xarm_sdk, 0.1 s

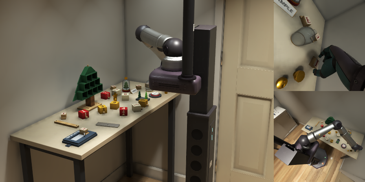R 347 -596 41, -22 -32 -92, 89 -45 -6, 31, tips 15 15 124, 15 78 125, 6 44 74, -10 40 66, -22 40 59. Base. Camera -609 1922 863, 40 -86 -31, -91 -42 -1
arm.set_servo_cartesian([346.6, -596.1, 41.2, -176.0, 22.4, 65.0])
arm.set_gripper_position(274)
arm.move_thumb(15.0, 14.9, 124.4)
arm.move_index(15.2, 78.2, 125.2)
arm.move_middle(6.3, 43.6, 73.9)
arm.move_ring(-9.9, 40.5, 66.0)
arm.move_little(-21.7, 39.5, 59.4)
base.move(0.0, 0.0, 0.0)

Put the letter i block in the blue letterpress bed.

arm.set_servo_cartesian([346.1, -596.6, 28.1, -176.0, 22.5, 65.0])
arm.set_gripper_position(275)
arm.move_thumb(14.9, 14.6, 124.3)
arm.move_index(15.2, 77.7, 125.2)
arm.move_middle(6.3, 43.4, 73.5)
arm.move_ring(-9.9, 40.5, 65.8)
arm.move_little(-21.7, 39.6, 59.4)
base.move(-0.1, 0.1, 0.0)
